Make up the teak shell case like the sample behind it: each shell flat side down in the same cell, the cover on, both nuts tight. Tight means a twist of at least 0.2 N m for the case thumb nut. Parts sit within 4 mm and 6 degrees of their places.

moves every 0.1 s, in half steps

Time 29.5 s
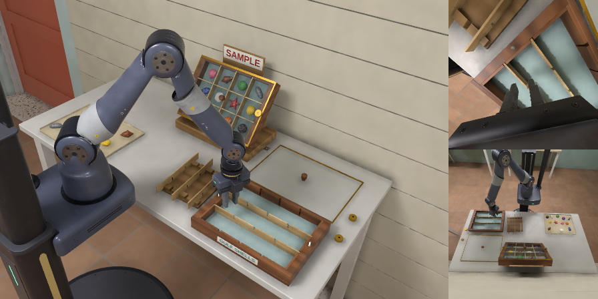C538 R509743493500600500589500546024e466612490

R433500554500540502500
R433502556500540500500
R435500555500538500500
R435500553502538500500
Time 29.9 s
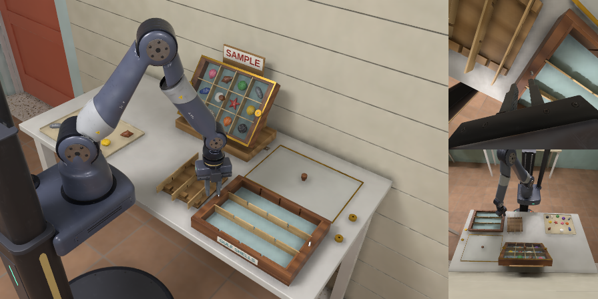C538 R495743505500600499598500519024e460608497

R435500555502540500500
R435502555500540502500
R435502555500538502500
R435500553502538500500
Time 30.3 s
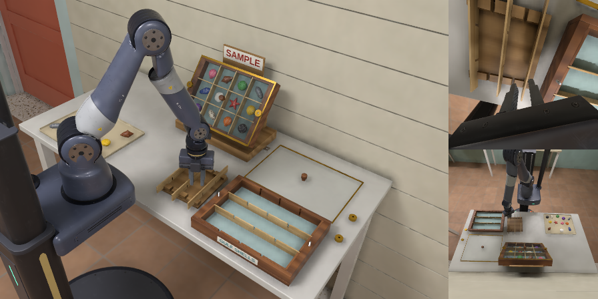C538 R481743517500600499599500490024e455606505

R433500554502540500500
R435500553500540502500
R437500555500538502500
R439500552500538500500
